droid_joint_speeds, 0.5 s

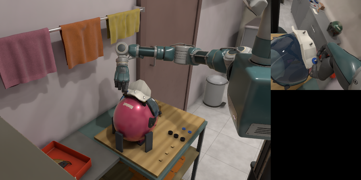R joints 64 55 -57 67 110 -96 -93, 539 -324 1059, 1 1 -100, -21 98 0, 17, tips 17 25 106, 17 71 107, 6 43 71, -10 41 61, -22 40 56. Torso joints 822. Base. Camera 330 646 1639, 14 -86 -50, -99 -16 0

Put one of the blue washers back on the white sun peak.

[0.04, 0.01, 0.02, 0.03, 0.01, -0.05, 0.04, 0.81, 0.000, 0.000, 0.000, 0.000, -0.003, 0.000, 0.000, 0.001, 0.002, 0.000, -0.001, 0.009, 0.001, 0.000, 0.008, 0.000, 0.000, 0.000, 0.000]
